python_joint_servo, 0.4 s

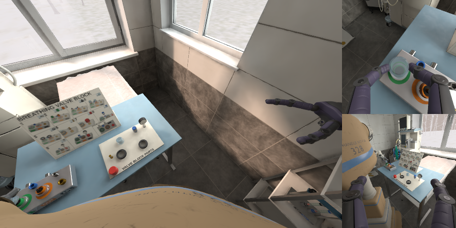R joints 21 78 -8 100 -70 66 132, 300 -304 470, -1 98 -19, 99 -2 -12, 126, tips 0 -74 146, 0 74 147. L joints -40 8 60 104 -23 -46 148, 46 698 122, 18 63 -76, 96 -26 1, 33, tips 0 25 146, 0 -24 146. Torso joints 755. Base. Camera 86 5 729, 62 4 -78, 7 -100 0
right.servo_j([0.360, 1.362, -0.146, 1.743, -1.218, 1.151, 2.302])
right.gripper.move(0.126)
right.move_thumb(0.000, -0.074, 0.146)
right.move_index(0.000, 0.074, 0.147)
left.servo_j([-0.705, 0.135, 1.051, 1.808, -0.394, -0.796, 2.584])
left.gripper.move(0.033)
left.move_thumb(0.000, 0.025, 0.146)
left.move_index(0.000, -0.024, 0.146)
torso.move(0.755)
base.move(0.000, 0.000, 0.000)

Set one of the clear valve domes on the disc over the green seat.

left.servo_j([-0.698, 0.135, 1.038, 1.797, -0.362, -0.805, 2.561])
left.gripper.move(0.018)
left.move_thumb(0.000, 0.014, 0.143)
left.move_index(0.000, -0.008, 0.141)
